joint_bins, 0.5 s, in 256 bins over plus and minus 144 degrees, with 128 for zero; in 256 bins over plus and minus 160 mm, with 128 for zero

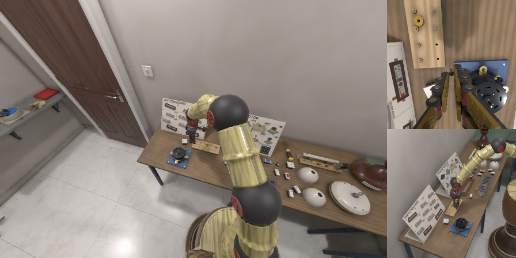R joints -23 31 18 88 -1 43 -54, 611 240 155, 0 -1 -100, -97 22 0, 8. Torso joints 271. Base. Camera 56 199 958, 64 4 -77, 7 -100 0

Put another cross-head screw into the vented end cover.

118 127 128 129 128 128 138 0 128 128 128 128
